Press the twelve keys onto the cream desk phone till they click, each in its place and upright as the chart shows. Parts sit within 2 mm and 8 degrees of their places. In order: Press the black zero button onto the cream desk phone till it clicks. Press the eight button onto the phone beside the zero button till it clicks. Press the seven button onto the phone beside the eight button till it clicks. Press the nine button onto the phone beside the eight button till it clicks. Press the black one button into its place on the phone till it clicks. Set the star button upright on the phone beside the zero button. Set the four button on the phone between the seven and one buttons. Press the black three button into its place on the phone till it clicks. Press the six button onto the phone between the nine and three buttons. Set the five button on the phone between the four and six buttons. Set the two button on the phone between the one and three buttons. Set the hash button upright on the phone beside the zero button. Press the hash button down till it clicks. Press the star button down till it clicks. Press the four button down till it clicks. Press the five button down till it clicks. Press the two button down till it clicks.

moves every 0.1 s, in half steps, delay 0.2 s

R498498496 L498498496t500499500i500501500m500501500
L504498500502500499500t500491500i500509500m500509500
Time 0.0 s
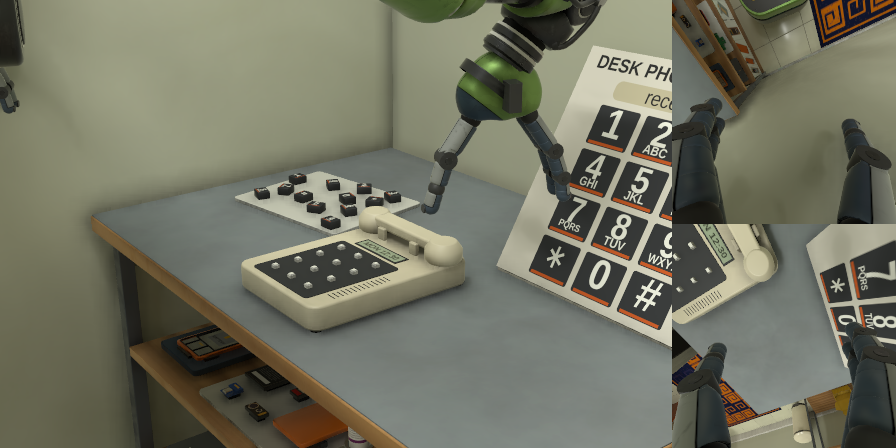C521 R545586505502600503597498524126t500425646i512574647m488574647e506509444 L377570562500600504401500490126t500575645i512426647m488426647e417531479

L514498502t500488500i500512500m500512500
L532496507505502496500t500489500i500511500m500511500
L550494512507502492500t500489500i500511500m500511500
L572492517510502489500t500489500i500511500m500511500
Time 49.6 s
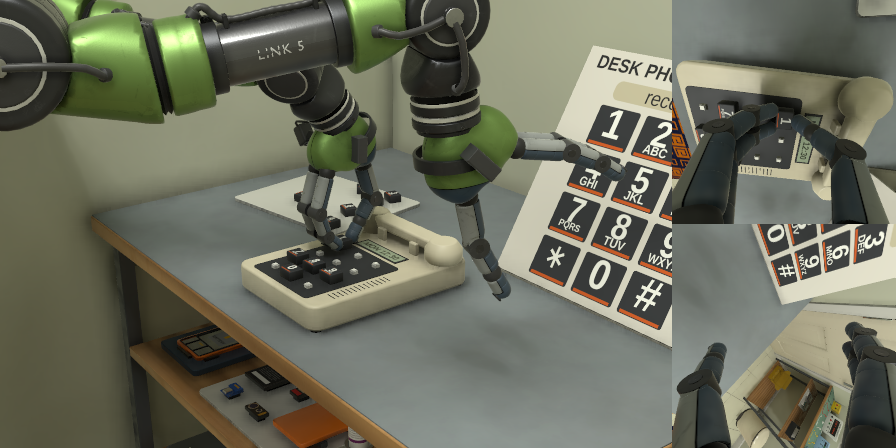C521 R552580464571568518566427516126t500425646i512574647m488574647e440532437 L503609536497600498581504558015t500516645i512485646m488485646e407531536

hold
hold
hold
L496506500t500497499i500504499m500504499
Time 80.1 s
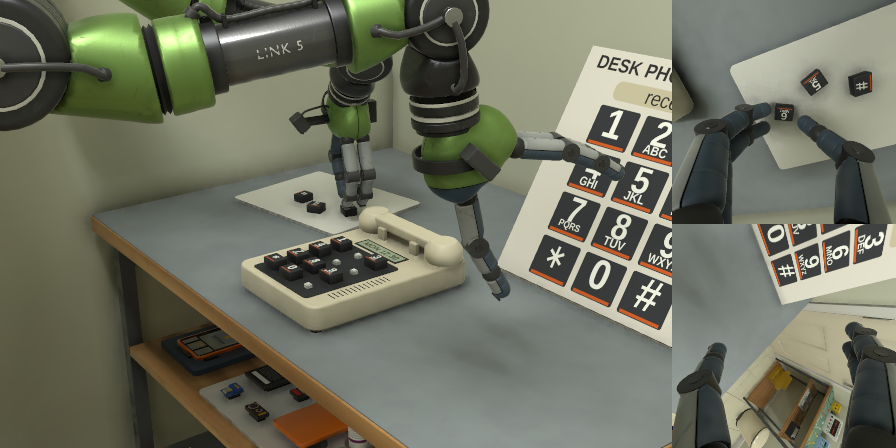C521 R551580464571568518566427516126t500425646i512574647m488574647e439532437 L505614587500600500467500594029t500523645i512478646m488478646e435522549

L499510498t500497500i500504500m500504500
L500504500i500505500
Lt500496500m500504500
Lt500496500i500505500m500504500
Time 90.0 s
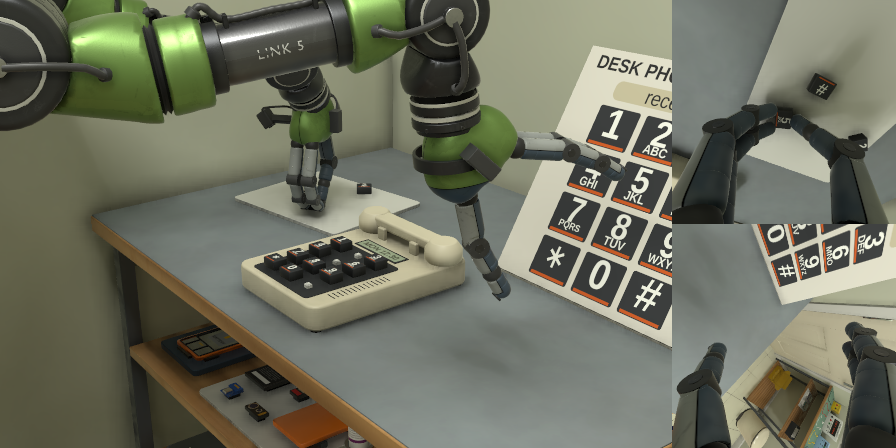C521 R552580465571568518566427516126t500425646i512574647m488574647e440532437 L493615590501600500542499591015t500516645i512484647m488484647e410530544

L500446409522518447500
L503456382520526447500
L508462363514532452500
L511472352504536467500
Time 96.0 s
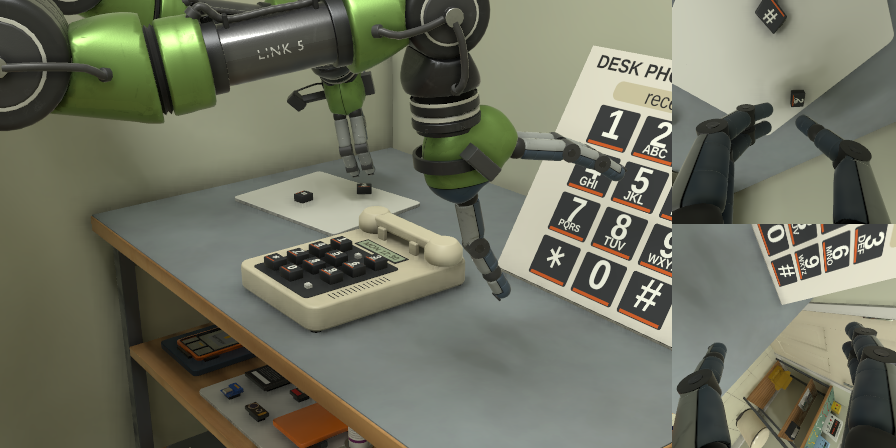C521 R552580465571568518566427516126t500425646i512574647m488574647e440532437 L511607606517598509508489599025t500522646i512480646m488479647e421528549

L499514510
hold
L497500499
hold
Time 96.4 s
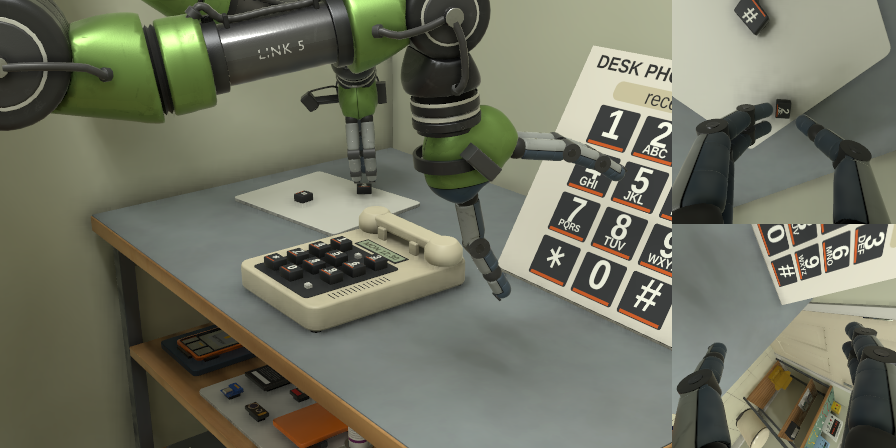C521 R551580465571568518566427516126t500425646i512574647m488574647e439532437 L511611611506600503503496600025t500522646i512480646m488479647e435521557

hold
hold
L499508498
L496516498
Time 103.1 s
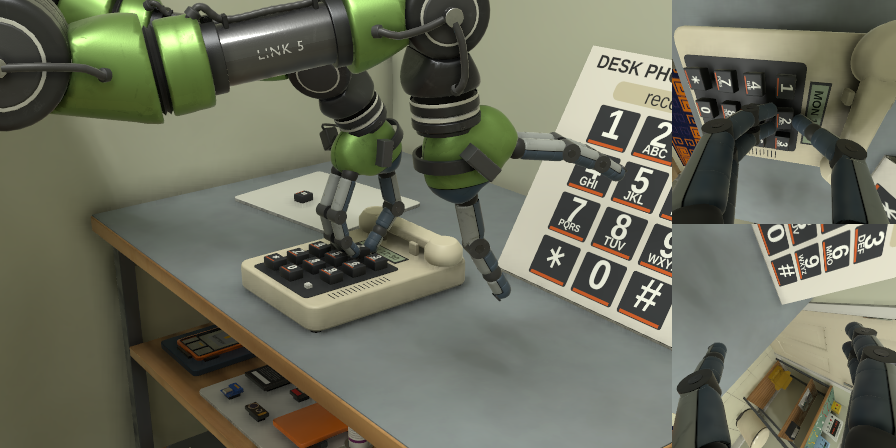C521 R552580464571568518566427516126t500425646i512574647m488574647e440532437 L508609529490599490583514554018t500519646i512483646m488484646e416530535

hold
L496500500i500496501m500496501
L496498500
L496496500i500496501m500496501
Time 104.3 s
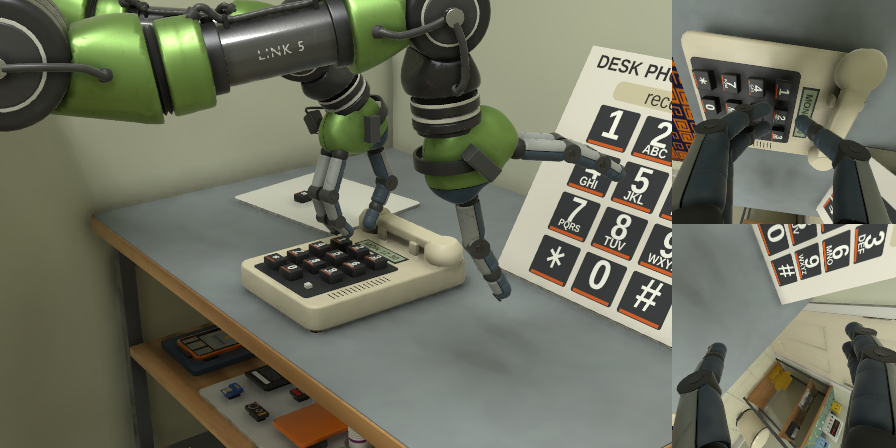C521 R552580464571568518566427516126t500425646i512574647m488574647e440532437 L507602533503599490578503562026t500521646i512478647m488478647e408531536

L461488627494406455500
L461496639493402465500
L460504646491400477500
L463510650489400493500
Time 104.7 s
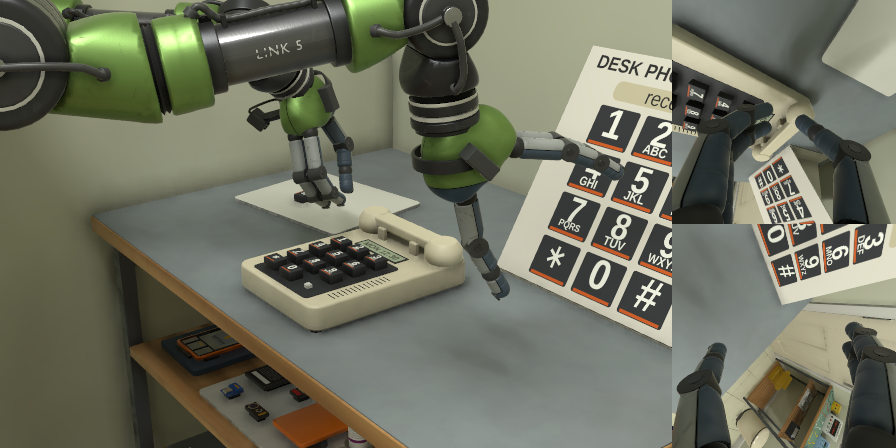C521 R551579464571568518566427516126t500425646i512574647m488574647e440532437 L500599557537593500530488595025t500521646i512480647m488479647e390532538

L464514649483400507500
L466520643477402520500
L469526629472408531500
L475532615469418539500
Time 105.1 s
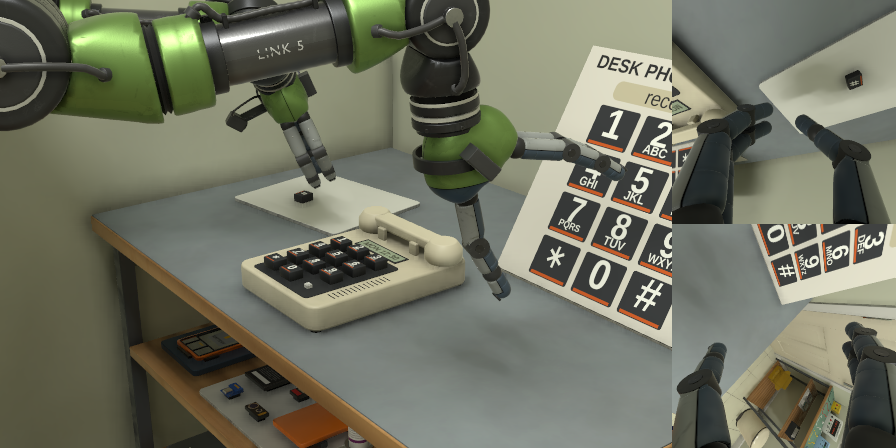C521 R552580464571568518566427516126t500425646i512574647m488574647e440532437 L493601583532594513470497595025t500521646i512480647m488479647e398532539

L480536593472436540500
L486540566477456536500
L491534540484474528500
L494522517
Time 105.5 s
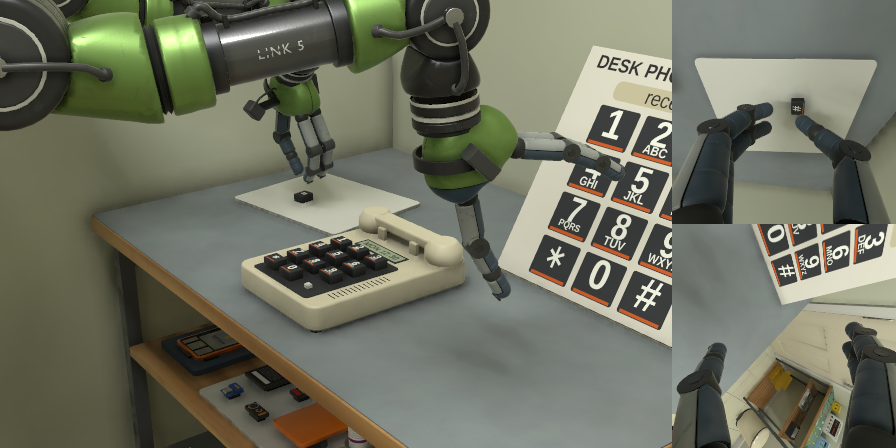C521 R552580465571568518566427516126t500425646i512574647m488574647e440532437 L489608600507600504433502575025t500521646i512480647m488479647e421527550

L496508505
hold
L497498499500500500500
hold
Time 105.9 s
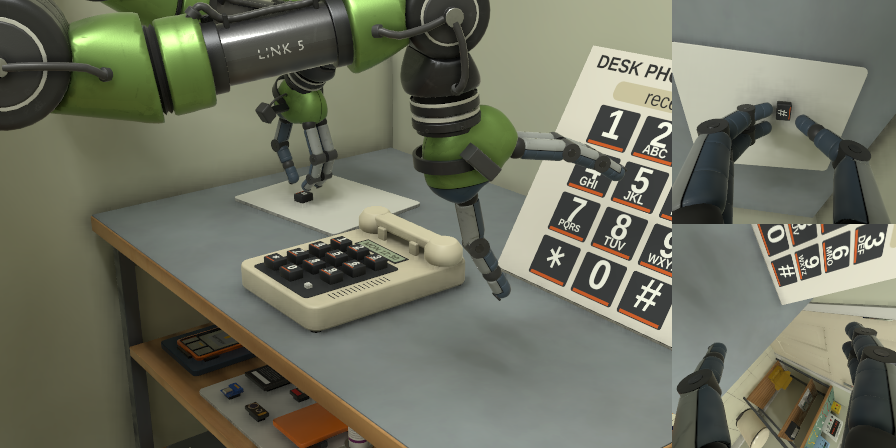C521 R551580465571568518566427516126t500425646i512574647m488574647e439532437 L488611603500600500429500571025t500521646i512480647m488479647e428525554

L500500500
hold
L500504500
L499512498
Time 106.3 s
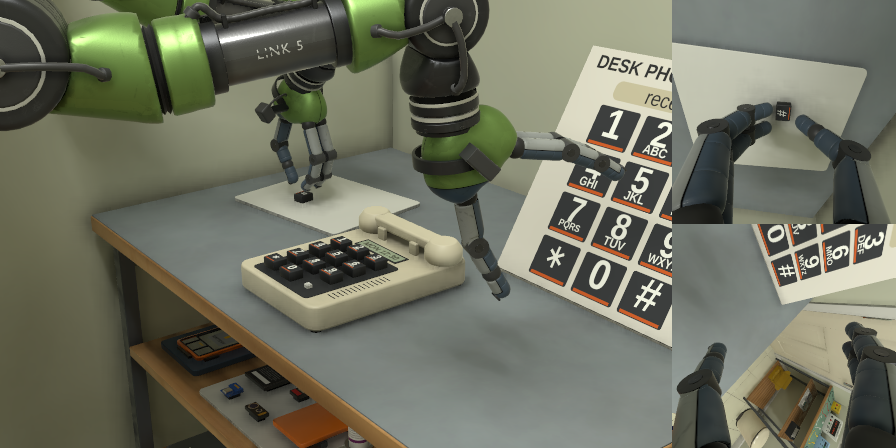C521 R552580464571568518566427516126t500425646i512574647m488574647e440532437 L488612603500600500429500571025t500521646i512480647m488479647e428524554

L497518499
L496522498
L497518499
L497514499
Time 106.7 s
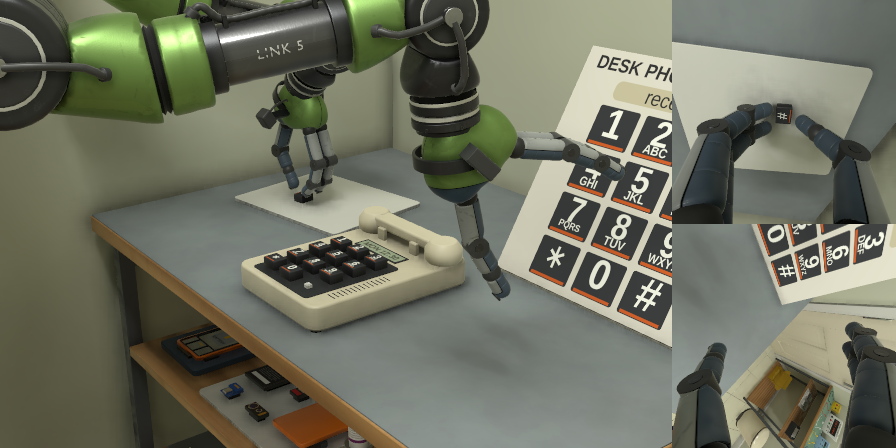C521 R551580464571568518566427516126t500425646i512574647m488574647e439532437 L488615603500600500430500571025t500521646i512480647m488479647e430524555

L497508499t500494500i500505500m500505500
hold
Li500505500m500505500
Lt500494500i500506500m500505500
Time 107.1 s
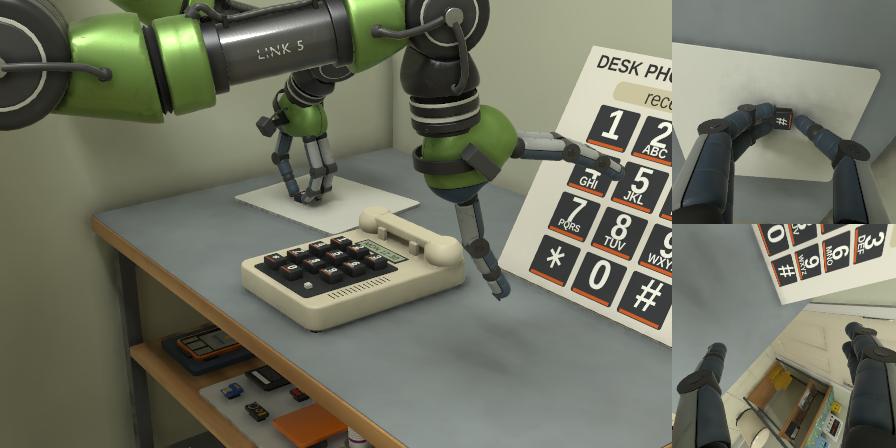C521 R552580465571568518566427516126t500425646i512574647m488574647e440532437 L488617603500600500429500571018t500518646i512483647m488482647e430523555

Lt500497499i500502499m500502499
Lt500494497i500504498m500504498
Lt500491495i500507497m500506497
Lt500491496
L500494500m500507498
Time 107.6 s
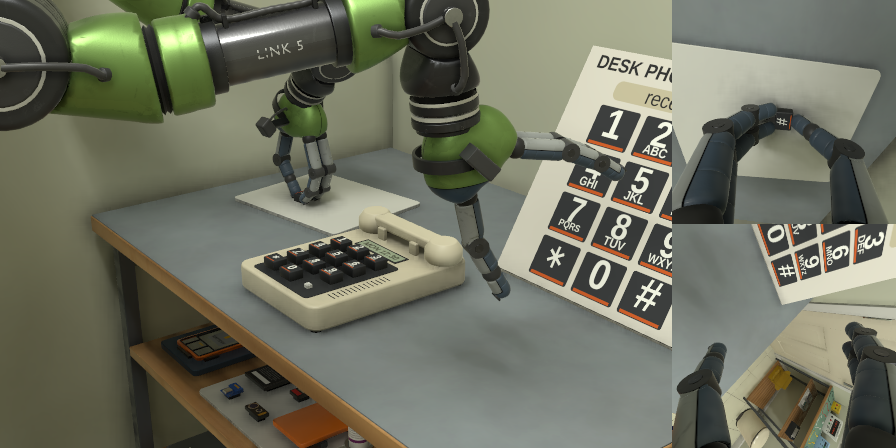C521 R551580464571568518566427516126t500425646i512574647m488574647e440532437 L488617603500600500429500571015t500516645i512484647m488483646e430523555

L499486498
L499476494503498494500
L497466483510494485500
L495460464515486470500
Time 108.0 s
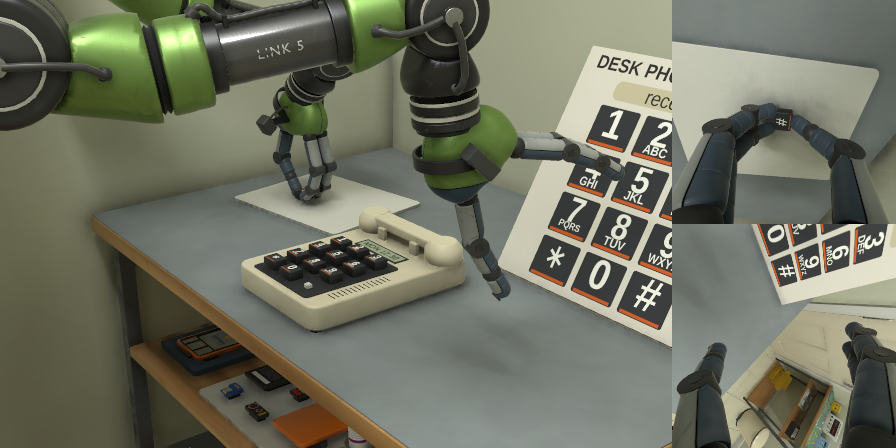C521 R552580465571568518566427516126t500425646i512574647m488574647e440532437 L488615603501600501429500571015t500515645i512484647m488483646e429524555

L495458440521478457500
L494460415519470445500
L495464396512462437500
L497470381497456432500
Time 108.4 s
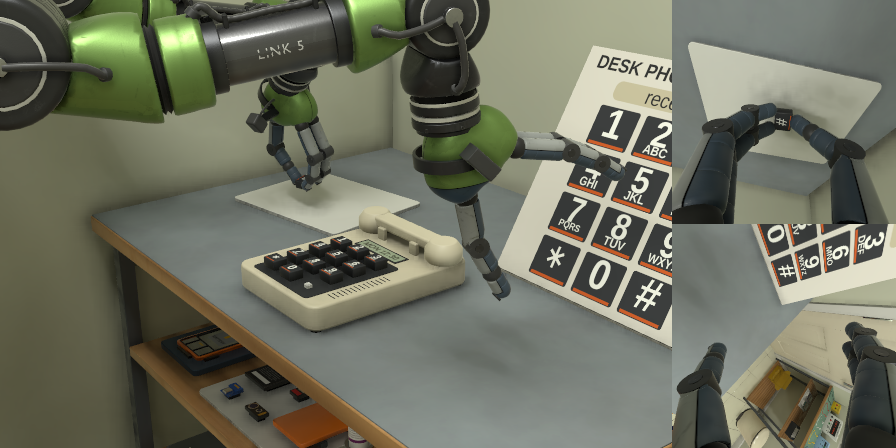C521 R551580465571568518566427516126t500425646i512574647m488574647e439532437 L488608594522597513422509562015t500515645i512484647m488483646e412530544

L498474369481452432500
L499478359466452441500
L501482351451454452500
L503484347441456470500
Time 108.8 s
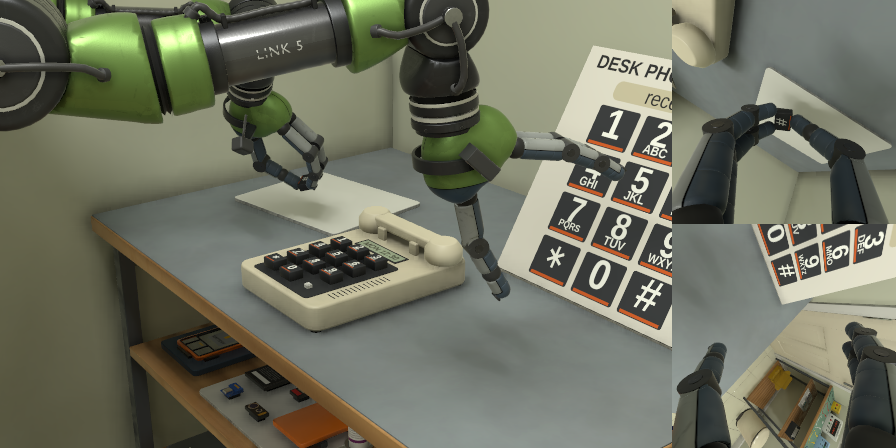C521 R551580464571568518566427516126t500425646i512574647m488574647e440532437 L489602571554582519419545537015t500515645i512484647m488483647e391532537

L504488345433458488500
L507490345432458507500
L507494350435456527500
L509498358445454544500
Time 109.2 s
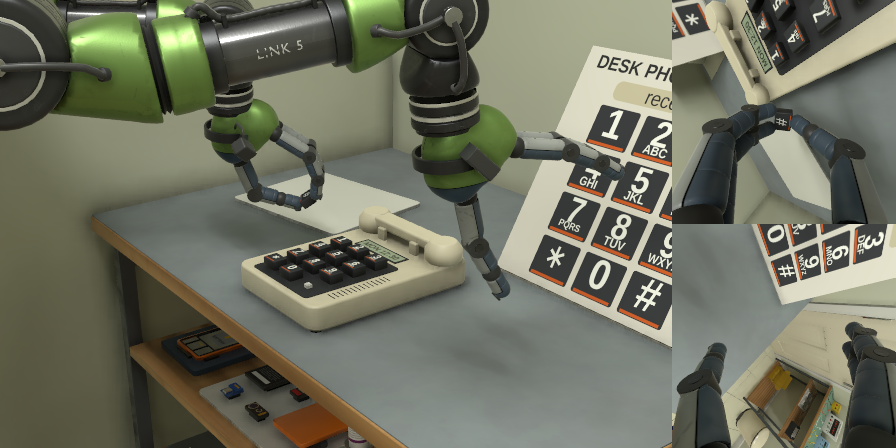C521 R551580464571568518566427516126t500425646i512574647m488574647e440532437 L490600547561579508421561500015t500515645i512484647m488483647e385531537

L510502367457452558500
L509504381473456565500
L509508397487462565500
L506512420499470561500
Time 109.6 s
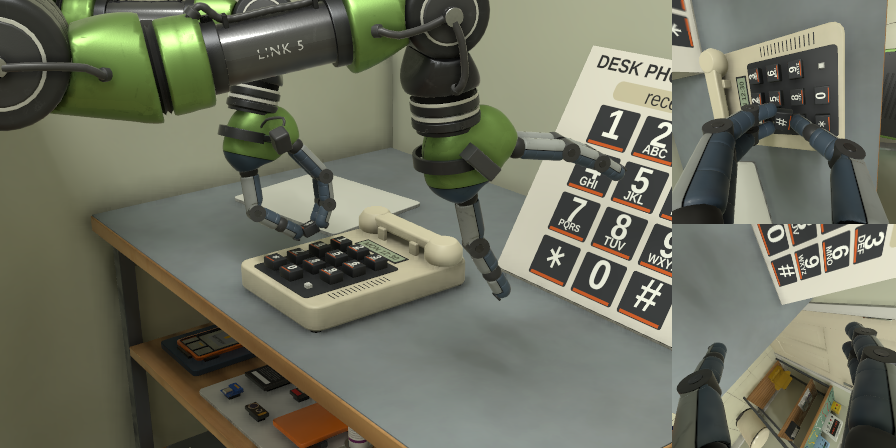C521 R552580465571568518566427516126t500425646i512574647m488574647e440532437 L492601520534594496415528457015t500515645i512484647m488483647e403532537

L505518441506480550500
L502518464506488534500t500493498i500508497
L500514484503494517500
hold
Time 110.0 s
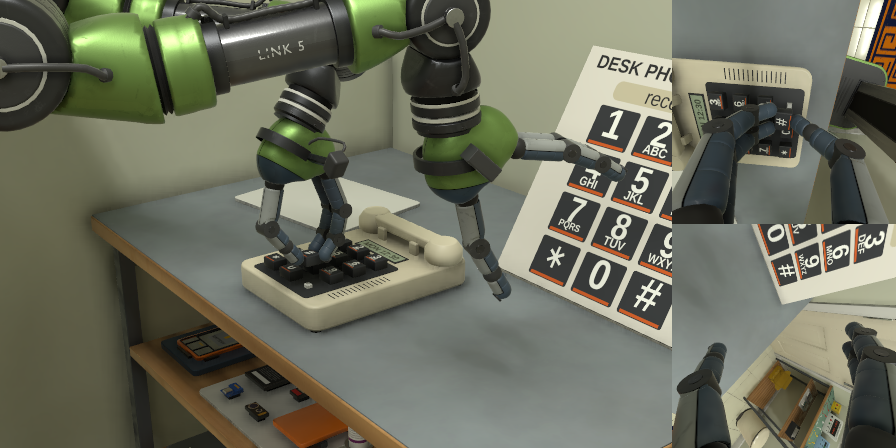C521 R552580464571568518566427516126t500425646i512574647m488574647e440532437 L493604508503600500417502444015t500515645i512484647m488483647e423528533

L497502499
hold
hold
hold
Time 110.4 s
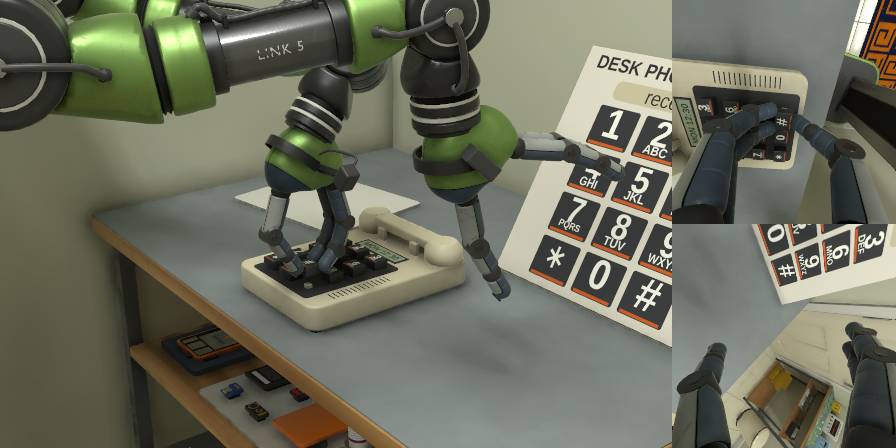C521 R551580464571568518566427516126t500425646i512574647m488574647e440532437 L493605507500600500418500443015t500516645i512484646m488484646e425527532

L495504499507500489500
L492508498515498478500
L492512498515498478500
L495510499
L497510499
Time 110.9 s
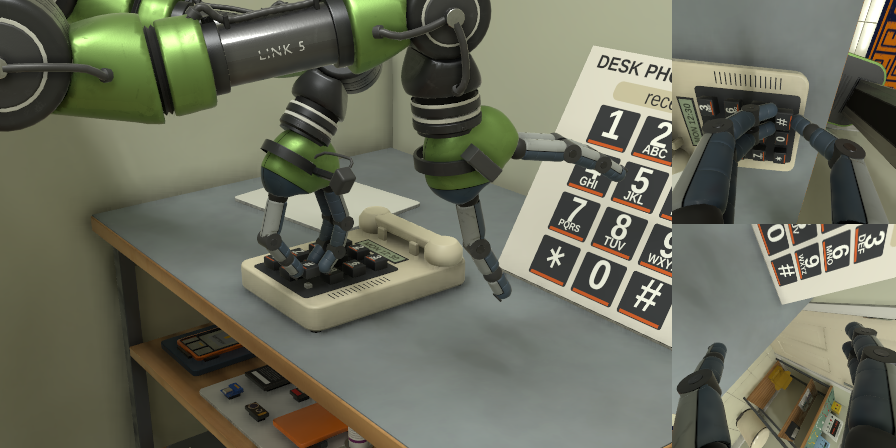C521 R552580464571568518566427516126t500425646i512574647m488574647e440532437 L493606507508600505418509443015t500516645i512484646m488484646e420529532

L498512501
L498510501
L498506501
hold
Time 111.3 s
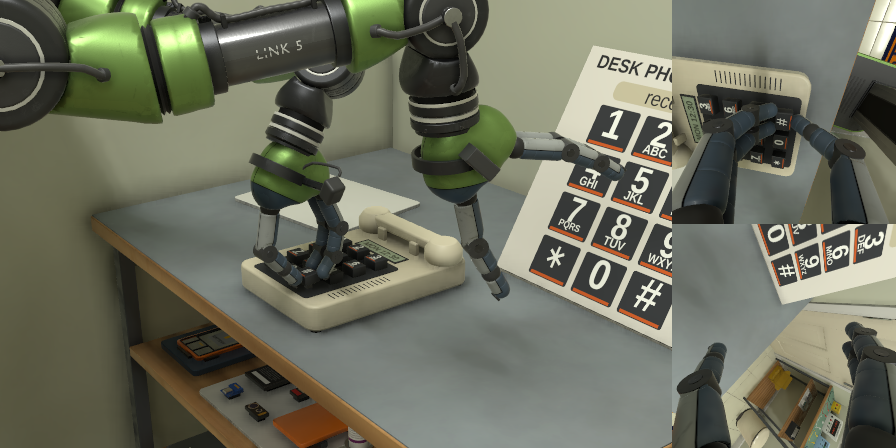C521 R552580464571568518566427516126t500425646i512574647m488574647e440532437 L492608507511599508419513443015t500516645i512484646m488484646e419529532

L497502499
hold
hold
L498500501
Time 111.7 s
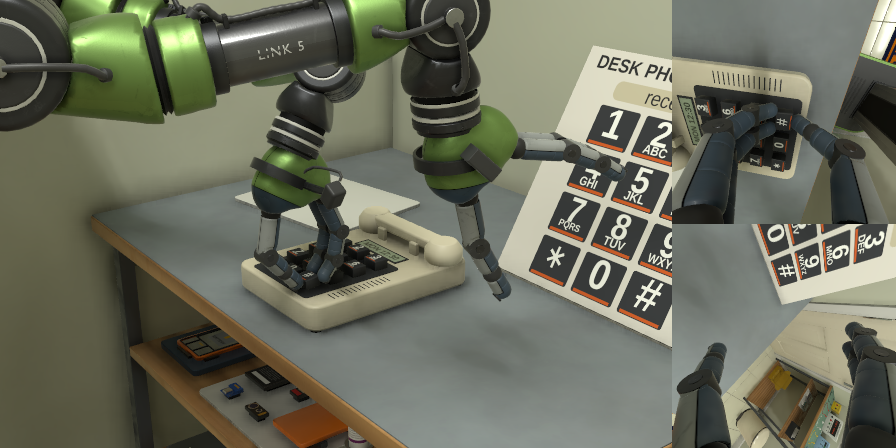C521 R552580464571568518566427516126t500425646i512574647m488574647e440532437 L493609507511599508419514443015t500516645i512484646m488484646e419529532

Lt500494498i500505498m500505498
Lt500498499i500502499m500502499
Lt500501500i500499500m500499500
Lt500502500i500498500m500497500
Lt500503500i500496500m500496500
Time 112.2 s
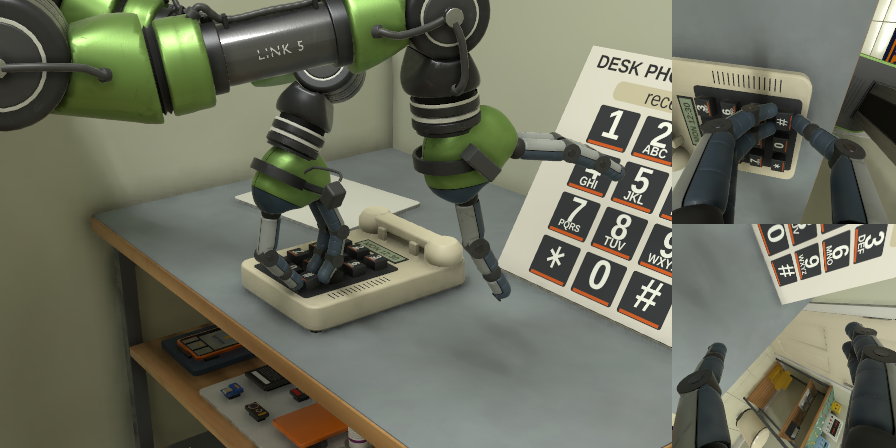C521 R552580464571568518566427516126t500425646i512574647m488574647e440532437 L493609507511599508419514443015t500517645i512484646m488484646e419529532

hold
hold
Li500496501m500496501
hold
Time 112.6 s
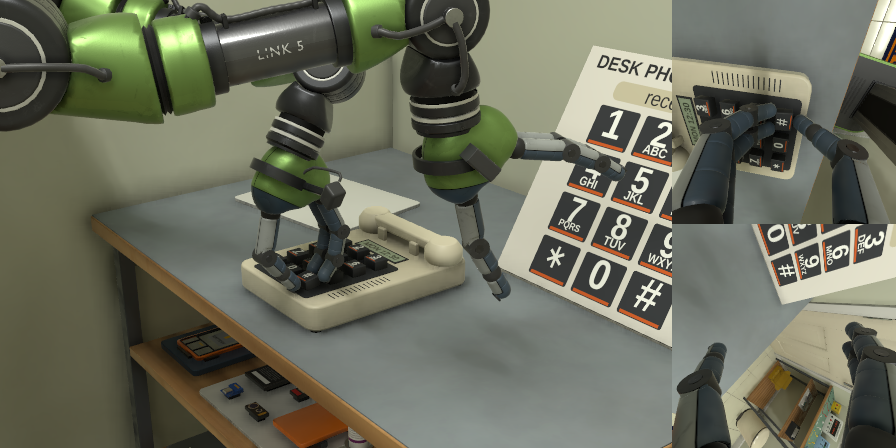C521 R552580464571568518566427516126t500425646i512574647m488574647e440532437 L492609507511599508419514443020t500520645i512483645m488483645e419529532

L498496501i500496502m500495502
L498492501i500495502
L498486501m500495502
L501480502499498498500t500501500i500495501m500495501
L498474501495492491500i500497500
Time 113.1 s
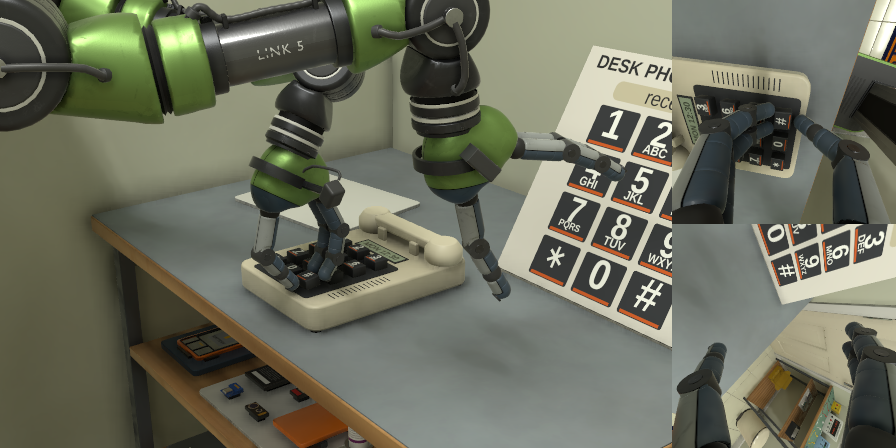C521 R552580464571568518566427516126t500425646i512574647m488574647e440532437 L492608507511599508419514443023t500520646i512480647m488480647e419529532

L497470502492482482500i500501499m500501499
L496468500482466466500t500501500
L496470500472450452500
L494474501462442443500i500501500
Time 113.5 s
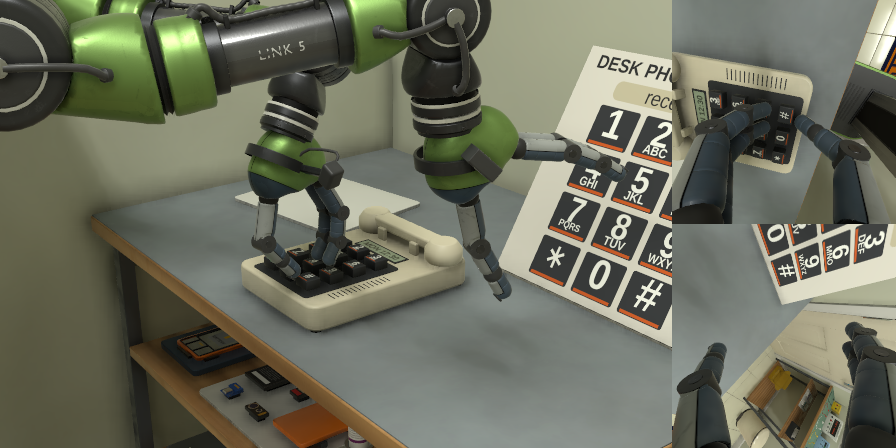C521 R552580464571568518566427516126t500425646i512574647m488574647e440532437 L493603507521598504427518434026t500521646i512479647m488478647e411531534

L494478501453440440500m500501500
L496486500447442441500
L497494502444446445500
L498504504453458456500
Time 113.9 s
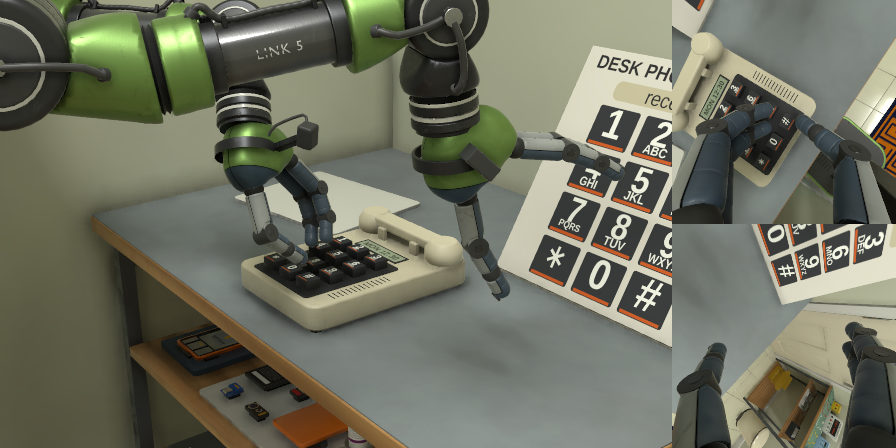C521 R551580464571568518566427516126t500425646i512574647m488574647e440532437 L493599506553584493462517409025t500521646i512479647m488479646e386531539

L499512505467472468500
L499514503483484482500
L499512503
L497506499498498497500
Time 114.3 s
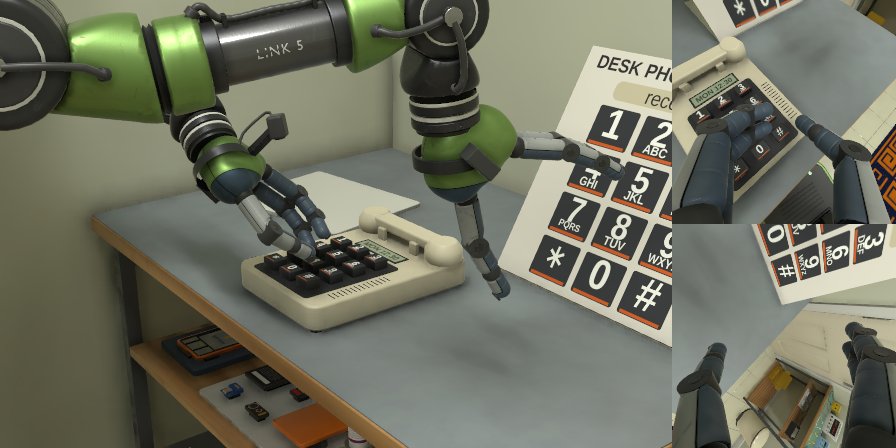C521 R552580464571568518566427516126t500425646i512574647m488574647e440532437 L493600507572569489484501401025t500521646i512479647m488480646e376530540

hold
L497500499
hold
hold
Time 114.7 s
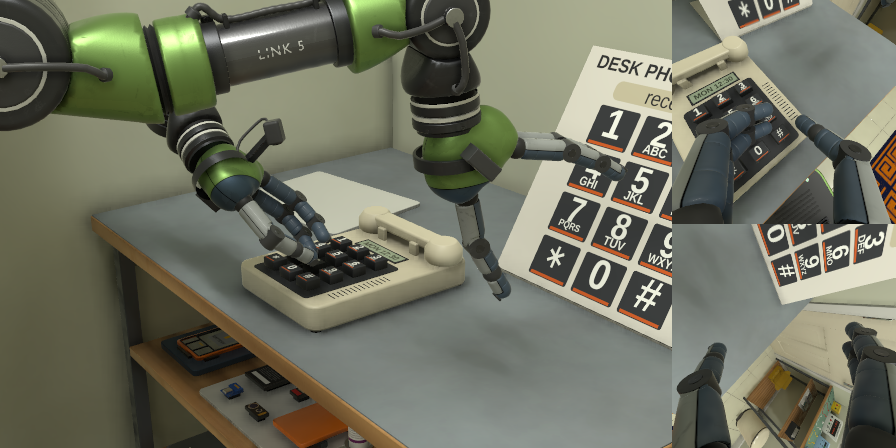C521 R552580464571568518566427516126t500425646i512574647m488574647e440532437 L493601507573568489485500401025t500521646i512479647m488480646e376530540

L496510481
L492520467
L493526469
L495526484
L497524495
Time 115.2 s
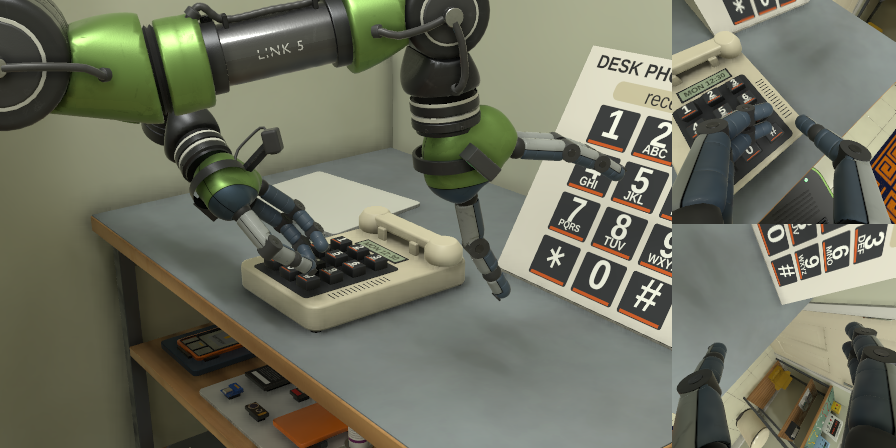C521 R552580464571568518566427516126t500425646i512574647m488574647e440532437 L493604503573568489485500401025t500521646i512479647m488480646e378530541

L497522499
L495520499
L495516499m500499502
L495500499
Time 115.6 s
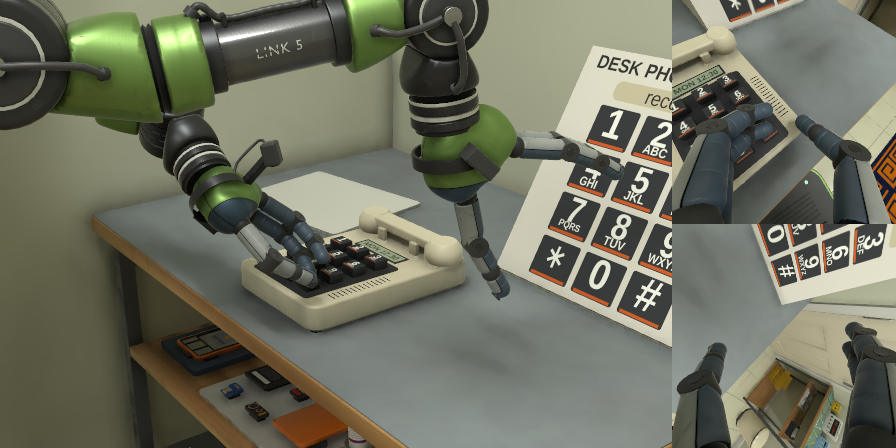C521 R551579465571568518566427516126t500425646i512574647m488574647e440532437 L493606503574567490485501401025t500521646i512479647m488480645e379530541

L490484503
L477478528m500499502
L459478557
L446490578
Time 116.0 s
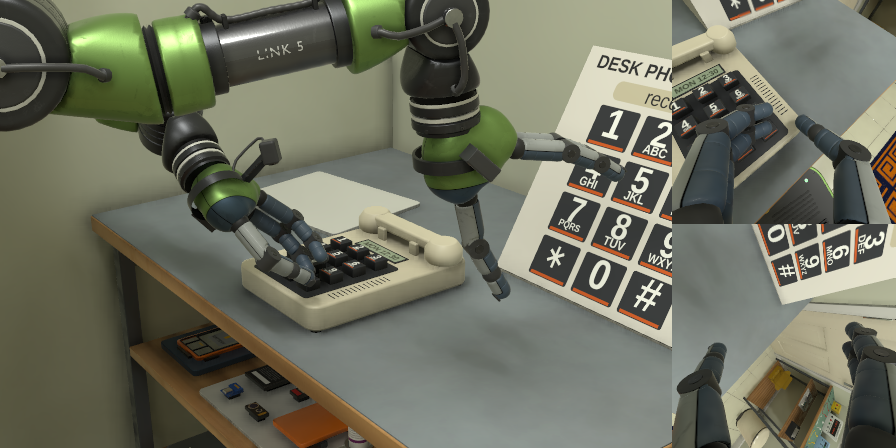C521 R552580464571568518566427516126t500425646i512574647m488574647e440532437 L492604504573568489485501401025t500521646i512479647m488479647e377530541

L443504577m500501499
L461516553
L482526525
L497526506
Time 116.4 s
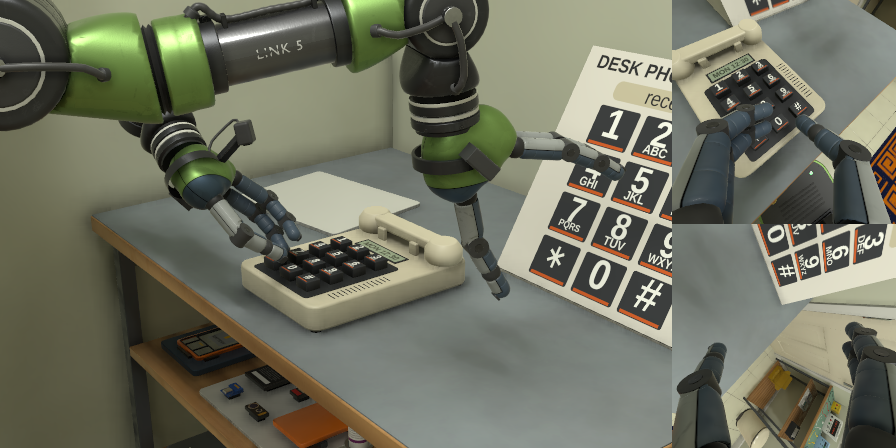C521 R551579464571568518566427516126t500425646i512574647m488574647e440532437 L483604516573568489485500401025t500521646i512479647m488480647e368528537

L500522500
L497520499m500498502
L496516498m500497503
L496500498m500496504
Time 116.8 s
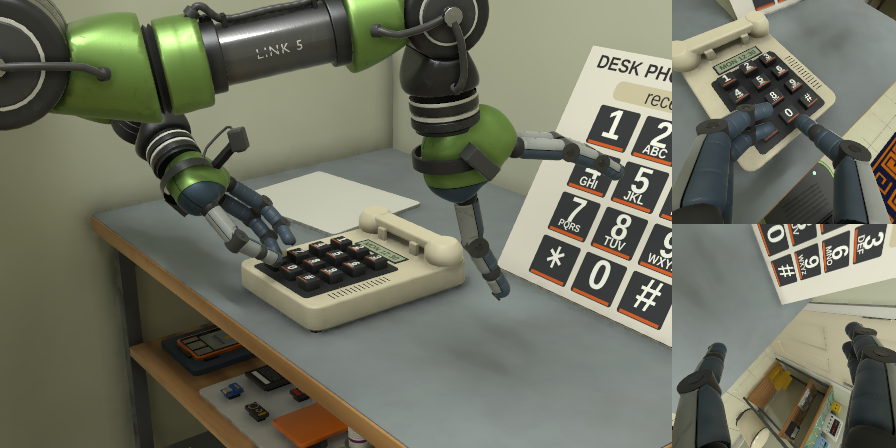C521 R551579464571568518566427516126t500425646i512574647m488574647e440532437 L483606518574567490485501401024t500521646i512479647m488482644e368528536

L500484500m500495504
L522478515
L551478532
L569490546m500500499
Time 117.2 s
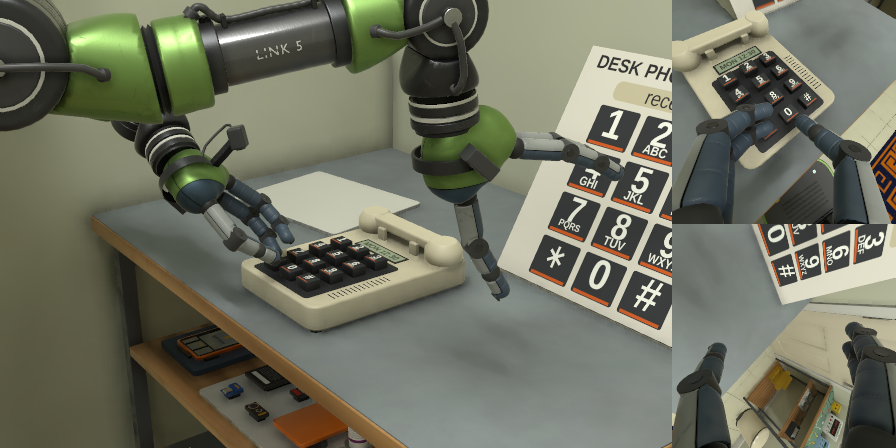C521 R551580464571568518566427516126t500425646i512574647m488574647e440532437 L483605518573568489485501401025t500521646i512479647m488479647e368528536

L567504547m500501499
L547518533
L521524516m500501499
L502524503
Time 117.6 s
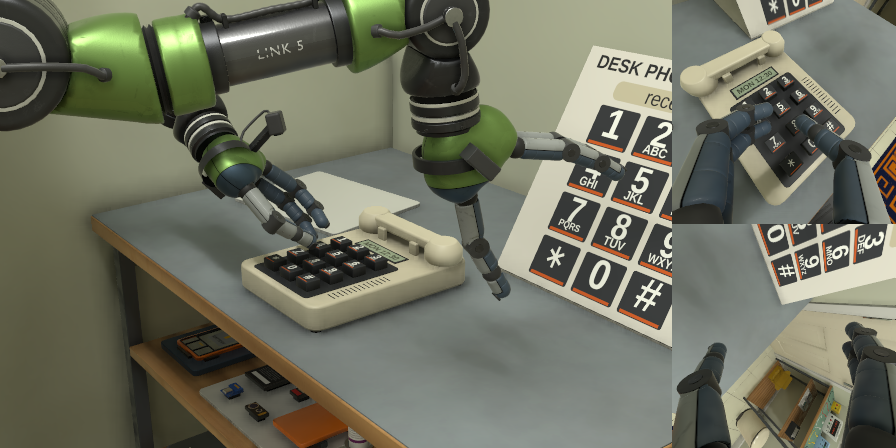C521 R552580464571568518566427516126t500425646i512574647m488574647e440532437 L495604526573567489485500401025t500521646i512479647m488479647e380530535

L495522499
Lm500499501
L494516497m500498502
L494500497m500498503
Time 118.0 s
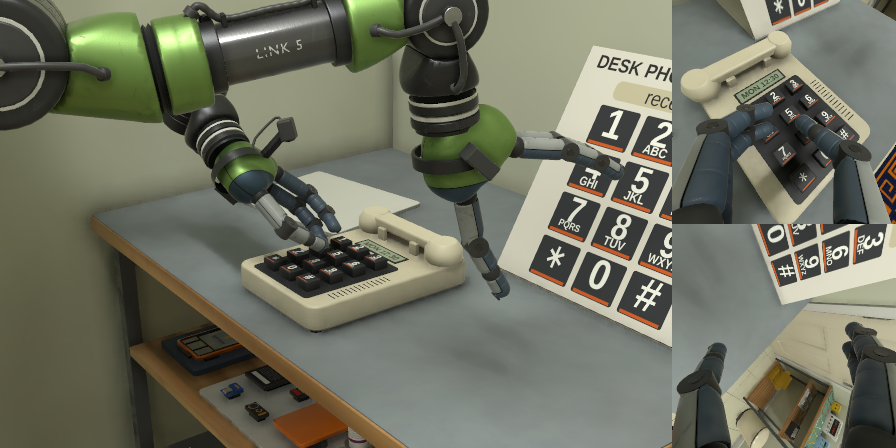C521 R551579464571568518566427516126t500425646i512574647m488574647e440532437 L496606527574567490485501401024t500521646i512479647m488481645e382531535

L498486492
L514484469m500498503
L533488446
L529504451m500501500
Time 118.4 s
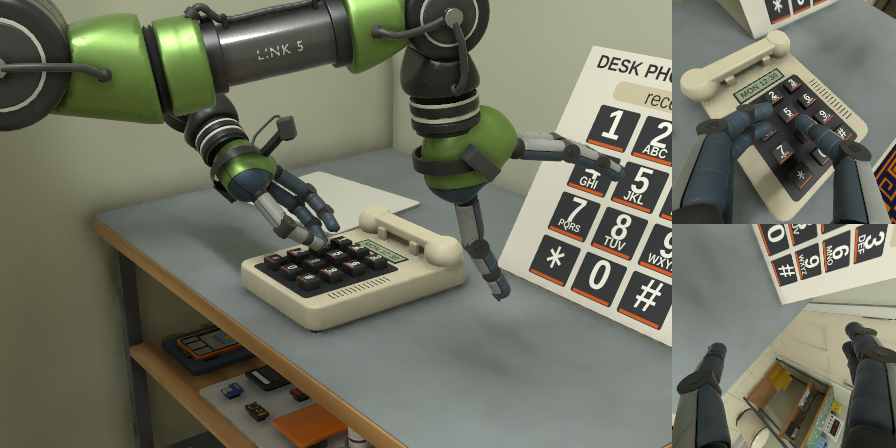C521 R552580464571568518566427516126t500425646i512574647m488574647e440532437 L497604525573568489485501401025t500521646i512479647m488479647e381531535

L513518474m500501499
L500522493
L496522498m500501499
L495520499
